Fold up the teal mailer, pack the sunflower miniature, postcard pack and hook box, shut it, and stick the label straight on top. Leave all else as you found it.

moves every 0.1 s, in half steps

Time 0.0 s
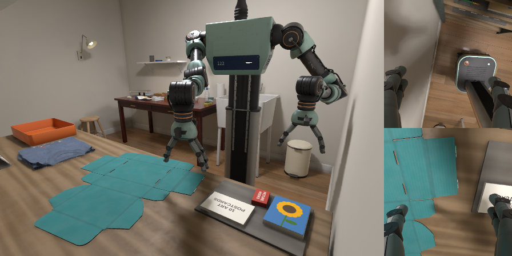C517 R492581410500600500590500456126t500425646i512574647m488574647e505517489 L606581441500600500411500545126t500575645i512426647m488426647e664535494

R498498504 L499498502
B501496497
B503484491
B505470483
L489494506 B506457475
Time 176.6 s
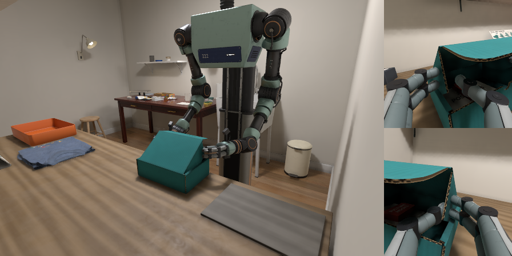C517 R462585464471491405406482530000t500493645i512512649m488508647e515541571 L510584438412491453452519586025t500520646i512479646m488479647e600539513

L555492524500540500500
L555488498501546498500
L552484472501552494500t500503500i500498500m500497500
L532474466503552484500t500511500i500489500m500489500
L508466473504546471500t500519500i500482500m500481500
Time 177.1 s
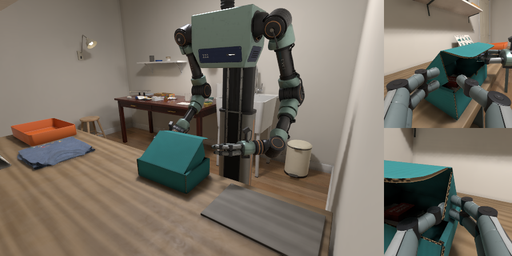C517 R463585464471491405407482530000t500493644i512511649m488508647e515541571 L523580437400498495495519598030t500524646i512477646m488477647e620538495

L489460484503544464500t500516500m500484500
L481458489502542461500i500490500
L477456488503540460500
L476458489503540458500
L465458495503538460500
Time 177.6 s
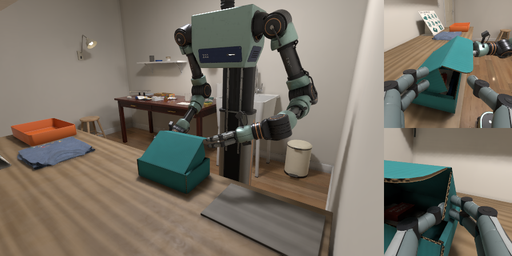C517 R463585464471491405407482530000t500493644i512511649m488508647e515541571 L519569435412533534539510591061t500540646i512462646m488461647e620538475

L449456502502536461500
Rt500513493i500489496 L434462517501526472500
L421472531501512487500
L422490542
Rt500512494 L429502547
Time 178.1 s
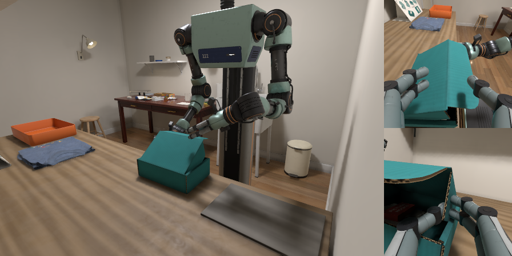C517 R463585464471491405406482530000t500493644i512511649m488508647e515541571 L501562440428548550557499582062t500540646i512461646m488461647e592544473

L455504533
L484500512
L501500503
hold
hold
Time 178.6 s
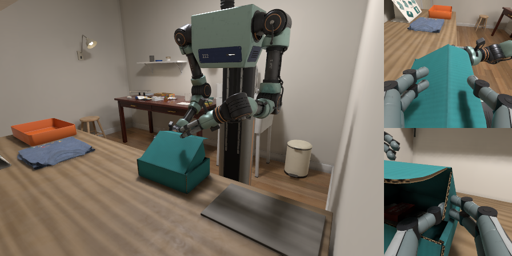C517 R463585464471491405406482530000t500493644i512511649m488508647e515541571 L495563444428548550557499582062t500540646i512461646m488461647e585544478

Rt500513493
R502500501500498500500t500508496i500494498m500494498 L500502504t500498500i500501500m500501500
R502500501500492500500t500501500i500499500m500499500 L499514506497498501500t500494499i500505499m500505499
R502500501500488500500t500499500i500501500m500501500 L500522511494498504500t500498500i500502500m500502500
R500500500500488500500t500497500i500502500m500502500 L501524513494498504500
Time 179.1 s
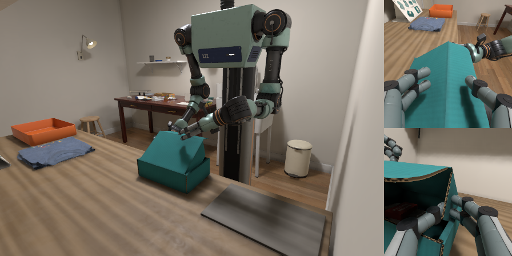C517 R463586464476491403405482525003t500491645i512513649m488509648e513541571 L495567446427548548556502583056t500537645i512464646m488464646e585545480

R500498500500490500500t500497499i500503499m500503499 L500520511497498503500
Rt500494500i500506499m500507500 L500510504497498501500
R502498501t500489500i500509498m500511499
Rt500491501i500506499m500509500
R506498511500494500500i500503499m500505500
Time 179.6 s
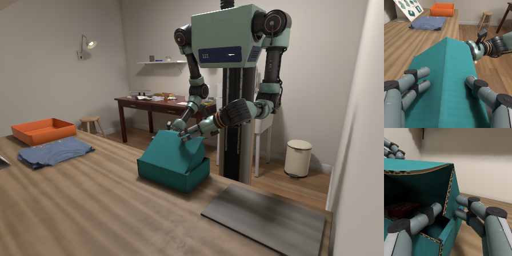C517 R463586464480491402404482521023t500480645i512521647m488519647e511541572 L495569446426548547555504583058t500538646i512463646m488463647e586545482

R519494537500480500500i500500499
R522494558500468500500
R508492567500458500500t500499500
R481488557503454499500
R450486535510452491500
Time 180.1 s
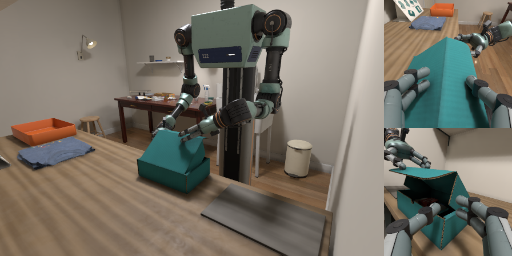C517 R464584478515493401402483486024t500479645i512520646m488520647e499540584 L495569446426549547555504583058t500538646i512463646m488462647e586545482

R431484507523460484500t500501500i500499500m500498500
R433484475537476477500t500506498i500496499m500495498
R440484454545490472500t500501500i500499500m500498499
R445484445551496470500t500506498i500495499m500495498
R444484443552496471500t500499500i500500501m500500501
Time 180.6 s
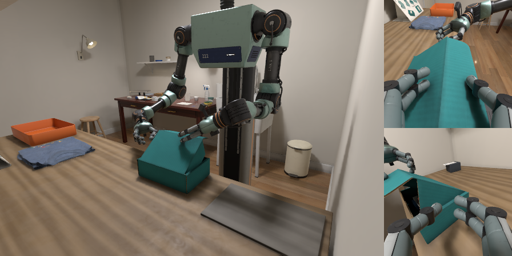C517 R446581469534523409406517469016t500483644i512517646m488516645e477539580 L495569446426549547555504583058t500538646i512463646m488462647e586545482

R443484442552498471500t500504499i500497499m500497499
R445488441555498470500t500497501i500501500m500503501
R457490433555498470500i500501500 Lm500502499
R477494424555496470500m500503501
R509504414552496471500t500499501
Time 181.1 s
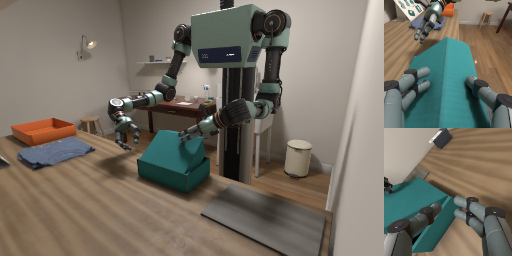C517 R436579451548553430417554484020t500481645i512518646m488518646e462538553 L495569446426549547555504583058t500538646i512463646m488463646e586545482

R530508406549496474500
R539510412543498477500 Lm500501500
R538510423537498481500
R538510434531498483500
R532508447525502489500
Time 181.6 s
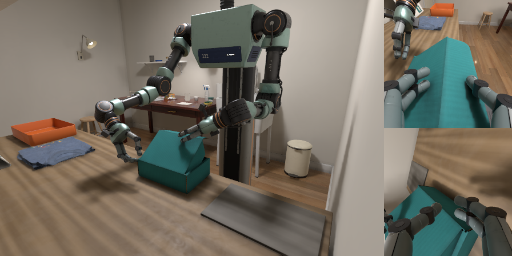C517 R446583429562563453431572506020t500481646i512518646m488518646e459526518 L495569446426549547555504583058t500538646i512463646m488463646e586545483

R529508454520504494500
R529508458518504495500
R540514465513504499500
R551524474507504503500 Lm500501500
R557528484502504501500 Lm500501501
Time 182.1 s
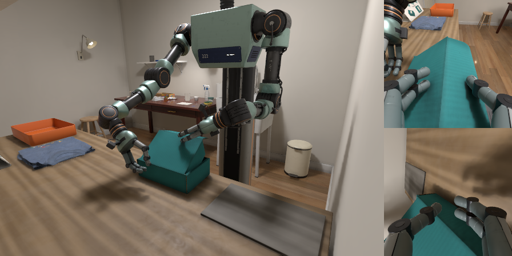C517 R457589419562567459433572517020t500481646i512518646m488518646e460516504 L495569446426548547555504583058t500538646i512463646m488463646e586545483

R555526489
R543518502501498498500
R527508514502496496500 L501500503499500502500
R513500515502496496500 L501504503490500509500t500499500m500502500
L502510505478500514500t500498500i500502500m500501500
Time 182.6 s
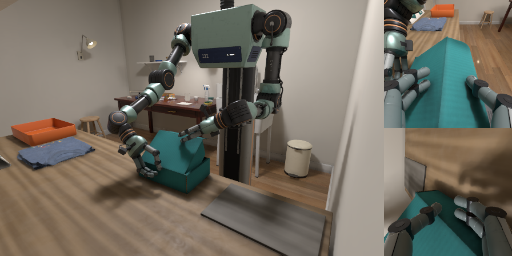C517 R465592420564566461434574516020t500481646i512518646m488518646e465519504 L495569446424548544555511583058t500538646i512463646m488463647e587545484

L502512505470500518500t500495499i500504500m500504499
L503512503470500519500t500489498i500508499m500508498
L501512503469500521500t500481496i500514498m500515497
L500514500469500521500t500480495i500515497m500516497
L500512500470500519500t500485496i500510498m500513498
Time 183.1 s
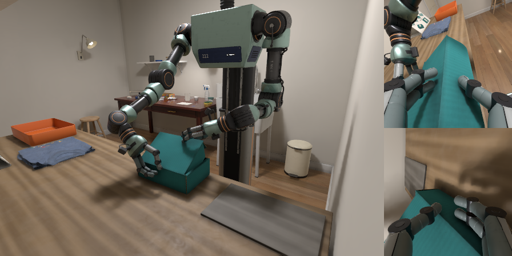C517 R465592420564566461434574516020t500481646i512518646m488518647e464518504 L495573447415544531550544575030t500522643i512478644m488473645e592544492

L500510500471500520500t500492498i500506499m500510498
L497508497469500521500t500497500i500501500m500505499
L496508494469500521500t500503502i500496502m500501501
Rm500499500 L495506496469498521500t500507503i500493503m500497502
L495508496469498521500t500507503m500496502
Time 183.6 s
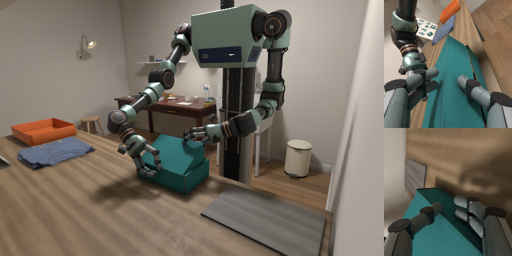C517 R465592420564566460434574516020t500481646i512518646m488519647e464518504 L495575446408534519539572558032t500525644i512476646m488476646e595544497

L496512498472500518500t500506502
L499518502475500517500t500504501i500498500m500498500
Rm500498500 L502524505477498516500t500503501
Rm500497499 L503528508484498512500i500499500
L501520507490500509500
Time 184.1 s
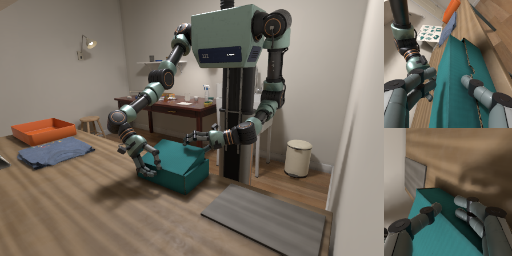C517 R465592420564566460434573516020t500481646i512518646m488519647e464518504 L496581447404525514528586543040t500530646i512473646m488473646e597543500

Lt500500501
Lt500499501
hold
Rm500497500 Li500499500m500499500
L497496501509500495500t500499500
L500496504522500486500
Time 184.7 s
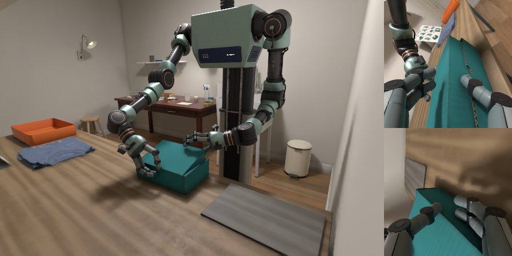C517 R465592420564566460434573516020t500481646i512518646m488519647e464518504 L496582447405527515531583546040t500530646i512473647m488473646e597543500

Rm500496499 L500496504528498482500i500499500m500499500
L501496507530498481500t500500499i500499500m500499500
L503494508530500481500t500501499i500498500m500498500
L506496507530500481500i500499500m500499500
Rm500499500 L506500507529500480500i500499500m500499500
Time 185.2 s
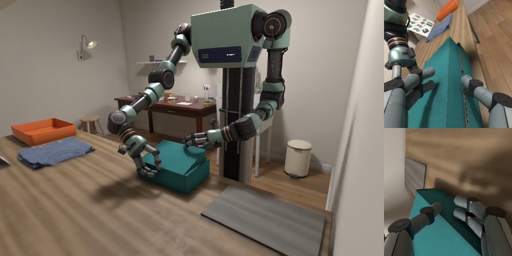C517 R465592420564566461434574516019t500481646i512518646m488516646e464518504 L497582449411539524544560567042t500530645i512471647m488471646e596543498

L506506507528502482500
Rm500500499 L503516508522502486500
L504526506513500490500t500499500i500502500
Rm500501500 L504532506510500493500t500497500i500503500m500503500
L503534503512500492500t500494499i500504499m500505499
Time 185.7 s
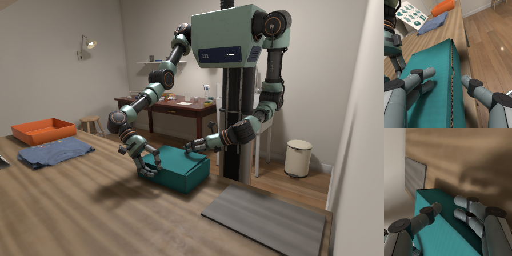C517 R465592420564566461434574516019t500481646i512518646m488517646e464518504 L498588450415543531550543575041t500529645i512473647m488469647e594544495

R496480500 L502522501510500493500t500495499
R487456499501498498500 Lt500501500i500499500m500503500
R484444497502496496500 L505492504m500503501
R483442495501496494500 L508478506501500498500t500503501
R488458497500496496500 L507466503m500502500
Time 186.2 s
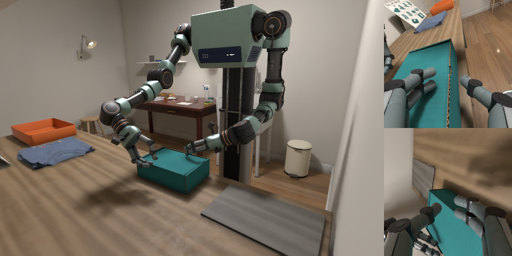C517 R461581418567564463436576515019t500481646i512518646m488518646e463517504 L498587451417545532551539577038t500528645i512473646m488473647e594544494

R496480500 L508464501
L507474503
hold
L501496503m500499500
hold
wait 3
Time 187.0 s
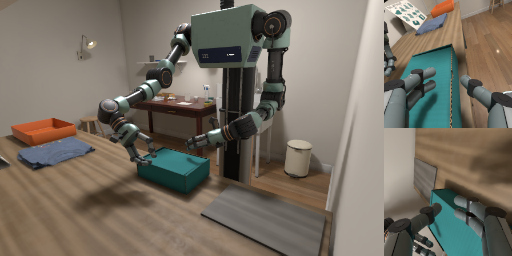C517 R461580418568564463436576515019t500481646i512518646m488518646e462516504 L499583451417545533551539577039t500529646i512473646m488473647e596544495

R504494506
L501498503
hold
hold
hold
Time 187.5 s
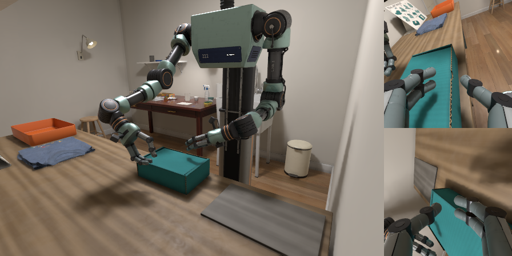C517 R461579419567564463436576515019t500481646i512518646m488518646e463518504 L499583451417544533551539577039t500529646i512473646m488473647e596544495

R498480505480488511500t500501500 L515486465483490503500t500495500i500505500m500505500
R497464507460478522500t500507498i500496499m500495499 L532472429466482507500
R498458510454474525500t500503500i500498500m500497500 L536468418461480509500t500495500m500505500
R496458509451472526500t500506498i500496499m500496499 L533470416463478510500t500495500i500505500m500505500
R494460508451472526500t500512495i500490497m500491497 L523472414463478510500t500495500i500504500m500505500
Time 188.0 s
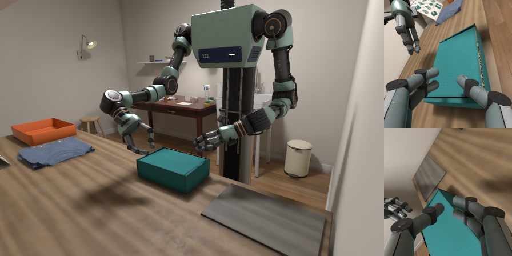C517 R460570420563562453423558473011t500486644i512515646m488514646e467526512 L507576431410544504535564568026t500522645i512479646m488479647e608542490

R492462508452474525500t500498501i500499501m500501501 L511476411464480508500t500499500i500501500m500501500
R493460506452474525500t500495502 L501480409466480507500t500493498i500505499m500506498
R493460506452472525500m500505502 L495480408466480507500t500499500i500502500m500501500
R494460508452472525500 L492482409466482507500t500494498i500504499m500505499
R494460508452472525500 L490482408468482508500t500491497i500507498m500508498
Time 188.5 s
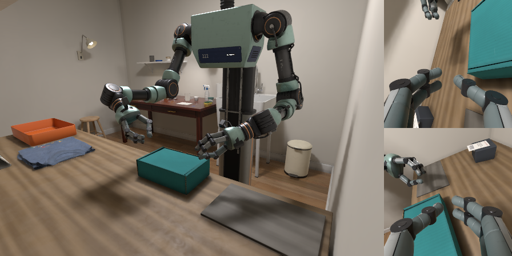C517 R458559421563553443426518435013t500484645i512514647m488515647e468531518 L506571404410535476520585549016t500516644i512483646m488484646e609542481

R494460508452472525500i500501500 L490482408468480508500t500502501i500500501m500499501
R492460508452474525500 L489482410466480507500i500498501m500497501
R492460508452474525500 L490482408466482507500
R493460506452472525500 L489484410468482508500t500503501
R493462506454474525500 L491484411468482508500
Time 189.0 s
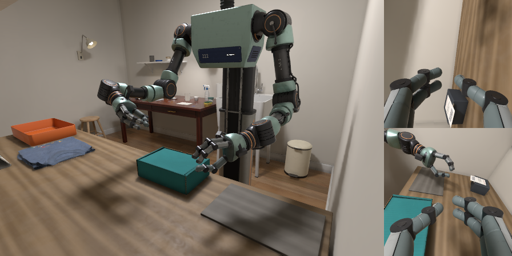C517 R456548422567541438447468421014t500484645i512515647m488515647e465531521 L504566378414517452507597523020t500519646i512482646m488482647e601543471

R493464506457476523500 L492484414471482507500
R498476505471482516500 L492486420471482507500
L489486425472484505500
R501496503 L494488440479488504500
L499490469488492503500
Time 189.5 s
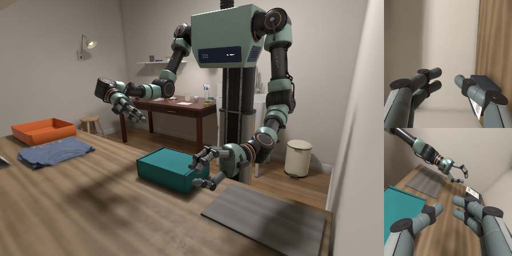C517 R455544423570537438458451423014t500484645i512515647m488515647e463530522 L502563357421500439500600501020t500519646i512482646m488482647e589540459

hold
L501496503
hold
hold
hold
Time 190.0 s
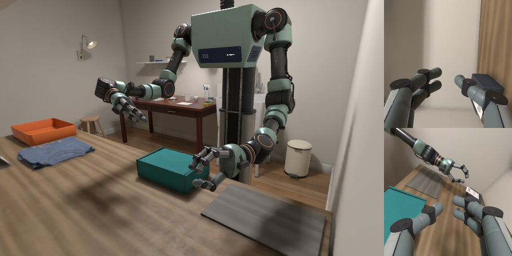C517 R455544423570537438458451423014t500484645i512515647m488515647e463530522 L502563357421500439500600500020t500519646i512482646m488482647e588540458

hold
R500498500
hold
hold
hold
B503506500
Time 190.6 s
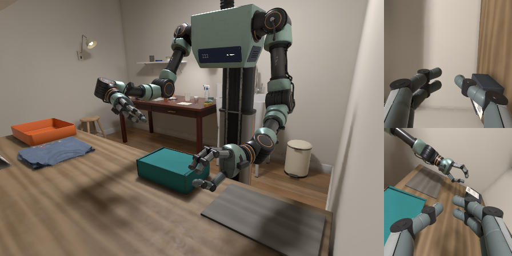C517 R455544423570537438458451423014t500484645i512515647m488515647e463530521 L502563357421500439500600500020t500519646i512482646m488482647e588540458

B510519500
R503500497 B517532500
R507502488500500500500 B522542500
B524545500
B522542500
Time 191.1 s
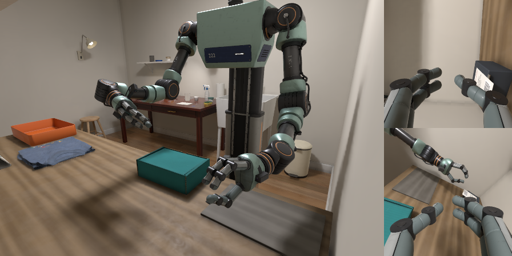C517 R463545404570536438458451424014t500484645i512515647m488515647e471530503 L510563338421500438500600500020t500519646i512482646m488482647e597540440

B517531500
B509517500
R494494519 L495488517
hold
hold
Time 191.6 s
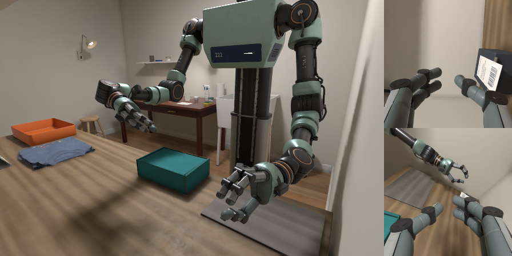C517 R467544396570536438458451424014t500484645i512515647m488515647e475530495 L514562331421500439500600500020t500519646i512482646m488482647e601541432

hold
hold
hold
hold
hold
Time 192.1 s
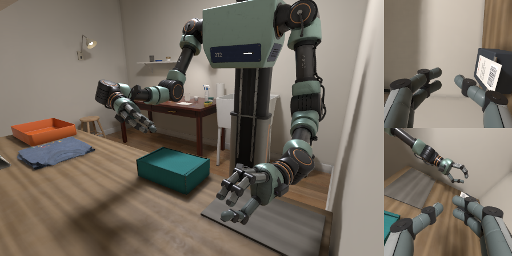C517 R468545395570536438458451424014t500484645i512515647m488515647e475530495 L515563330421500439500600500020t500519646i512482646m488482647e601540432

hold
hold
R502502501 L502502501
R502512501e497512497 L500512500e497514497
R502528501e499528497 L499526502e497530497
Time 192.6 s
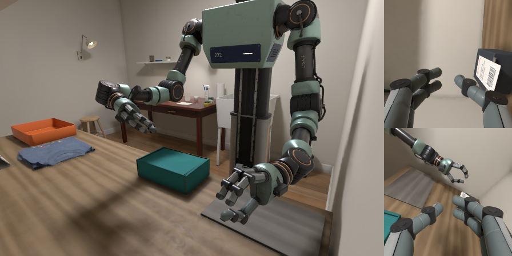C517 R467546396570536438458451424014t500484645i512515647m488515647e476531495 L515564330421500439500600500020t500519646i512482646m488482647e601541432

R501540503e499538497 L501540503e497538497
R499548502e499538497 L501550503e493540495
R501548503e499540497 L501548503e493540495
R501538503e499538497 L499538502e497540497
R501538503e499540497 L501538503e497540497
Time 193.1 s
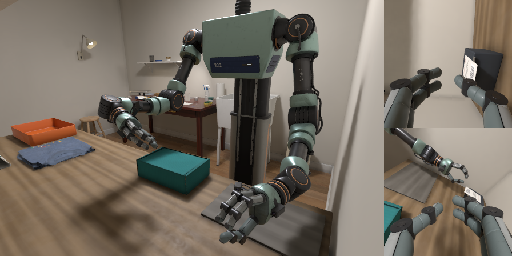C517 R467559396570536438458451424014t500484645i512515647m488515647e476542495 L514577330421500439500600500020t500519646i512482646m488482647e600552431

R501536503e497538497 L501536503e499540497
R501536503e497538497 L502536501e499540497
R501538503e499538497 L502536501e497540497
R501538503e499538497 L501536503e497540497
R501530503e497538497 L501528503e500540500
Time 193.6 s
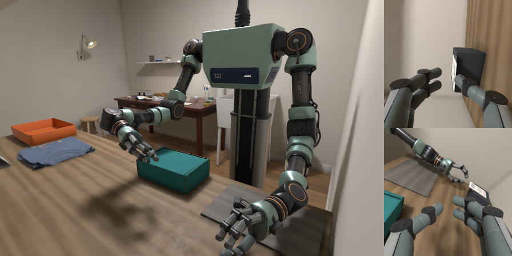C517 R467570396570536438458451424014t500484645i512515647m488515647e476554495 L515588330421500439500600500020t500519646i512482646m488482647e600564431

R501514503e497526497 L499514502e502530501
hold
hold
hold
hold
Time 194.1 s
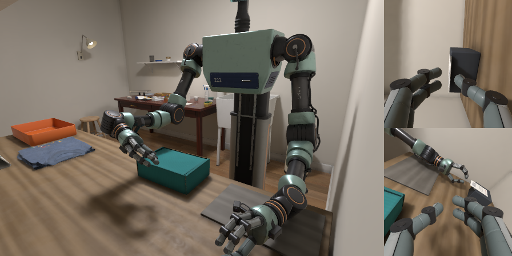C517 R467571396570536438458451424014t500484645i512515647m488515647e476557495 L514590330421500439500600500020t500519646i512482646m488482647e601568432

L501498498
R500498500 L493498486
L484500471
L481502463
L481502463
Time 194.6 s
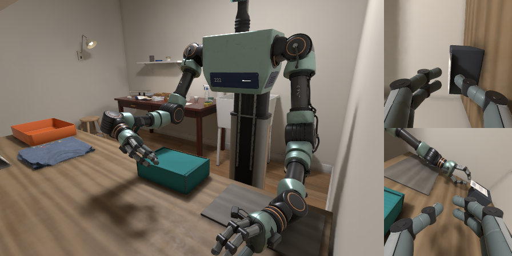C517 R467572396570536438458451424014t500484645i512515647m488515647e475557495 L512590324421500439500600500020t500519646i512482646m488482647e596565426

L482502466
L484500467
L491498481
hold
hold
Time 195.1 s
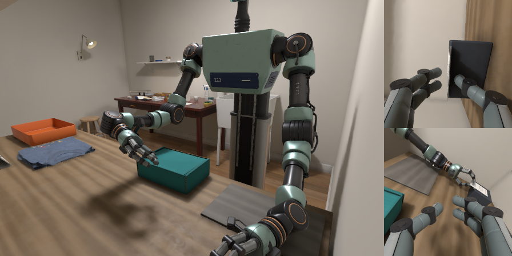C517 R467572396570536438458451424014t500484645i512515647m488515647e475557495 L508591317421500439500600500020t500519646i512482646m488482647e590561419

Lt500495500i500504500m500504500
L501498503500498500500i500505500m500505500
Lt500495500m500505500
Lt500495500i500505500m500505500
R501498503 Lt500495500i500505500m500505500
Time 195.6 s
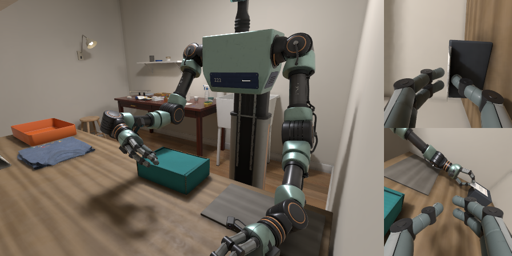C517 R467572396570536438458451424014t500484645i512515647m488515647e475557495 L508591318422500438500600500009t500514646i512487647m488487647e590561419

Lt500495500i500505500m500505500
Lt500495500i500505500m500505500
Lt500495500i500505500m500505500
Lt500498500i500502500m500502500
Lt500495497i500503498m500504498
